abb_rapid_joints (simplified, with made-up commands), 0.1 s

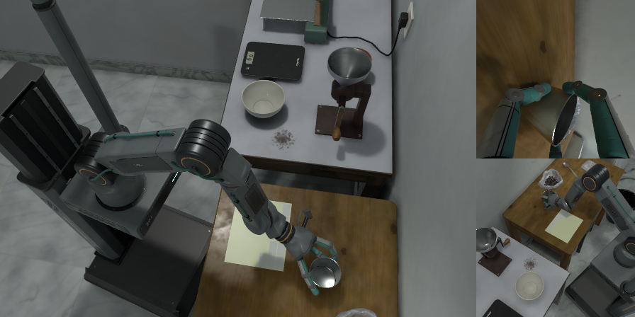R joints -5 52 111 18 -45 39, 726 43 55, 83 0 -56, 49 -50 72, 74, tips 0 -18 147, 18 11 147, -83 48 140. Torso joints 523. Camera 697 -364 1246, -25 45 -86, 91 41 -5
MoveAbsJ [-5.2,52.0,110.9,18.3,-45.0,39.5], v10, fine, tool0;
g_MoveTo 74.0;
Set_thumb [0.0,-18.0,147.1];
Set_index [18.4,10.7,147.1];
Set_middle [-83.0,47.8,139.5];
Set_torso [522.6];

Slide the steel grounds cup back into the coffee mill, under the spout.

g_MoveTo 54.3;
Set_thumb [0.0,-17.7,147.1];
Set_index [15.3,8.8,146.5];
Set_middle [-70.2,40.5,146.2];
